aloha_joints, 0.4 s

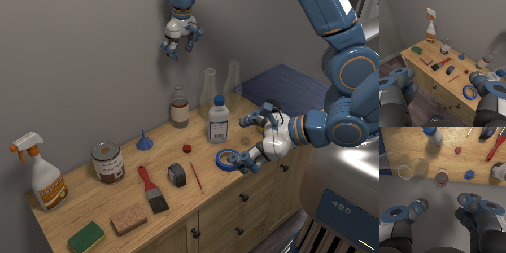R joints 50 12 -29 93 0 52 -74, 137 -661 1069, -1 -10 -99, 100 -5 0, 46, tips 0 -35 116, 15 33 117, -15 33 117. L joints -54 42 -9 129 -23 -34 107, 333 -250 1059, 33 -80 -51, -84 -50 23, 88, tips 0 56 116, 15 -54 117, -15 -54 117. Torso joints 219. Camera 785 53 1552, -53 -55 -64, -71 70 -2
[-0.944, 0.729, -0.151, 2.250, -0.394, -0.595, 1.875, 0.76, 0.000, 0.056, 0.116, 0.015, -0.054, 0.117, -0.015, -0.054, 0.117, 0.869, 0.212, -0.513, 1.615, -0.002, 0.901, -1.294, 0.40, 0.000, -0.035, 0.116, 0.015, 0.033, 0.117, -0.015, 0.033, 0.117, 0.219]

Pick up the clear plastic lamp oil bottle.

[-0.980, 0.996, -0.139, 2.235, -0.495, -1.154, 1.625, 0.77, 0.000, 0.056, 0.116, 0.015, -0.054, 0.117, -0.015, -0.054, 0.117, 0.903, 0.260, -0.517, 1.531, 0.042, 0.940, -1.300, 0.30, 0.000, -0.027, 0.114, 0.015, 0.027, 0.116, -0.015, 0.027, 0.116, 0.218]
